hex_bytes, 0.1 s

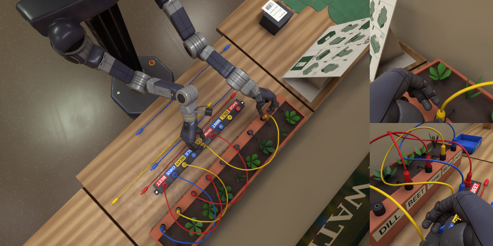R 89 967 111, 53 80 -28, -47 0 -88, 16, tips 15 32 124, 25 63 125, 6 64 125, -10 40 64, -21 39 58. L 364 925 240, 22 80 -56, -93 0 -37, 19, tips 15 -30 124, 24 -64 126, 6 -64 125, -10 -41 65, -21 -39 59. Base. Camera 1932, 2 98 20, 100 -2 0

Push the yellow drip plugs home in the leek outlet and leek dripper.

82E8827077D4871795C2F7FE81E7FD8077E58038008008008008008007FE7FE80E82B82073D7F97E7841C328077F3806800800800800800800800800800800800800800800800
